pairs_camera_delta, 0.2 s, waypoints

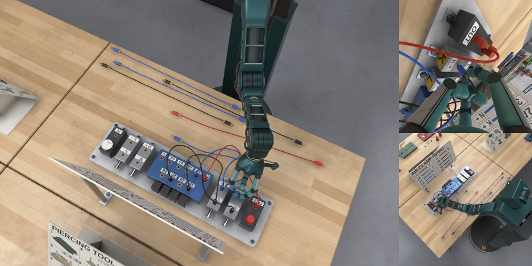R 138 205 1178, -27 89 37, -26 30 -92, 19, tips 0 30 106, 10 6 152, -10 6 152. Base. Camera 1233, 2 -44 -90

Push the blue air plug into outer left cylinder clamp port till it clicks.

position x=+0 y=+0 z=+0 grip=-17 index index_x=-12 index_y=-7 index_z=-6 middle middle_x=+11 middle_y=-6 middle_z=-5 | base forward=+0 left=+0 turn_left=+0.0
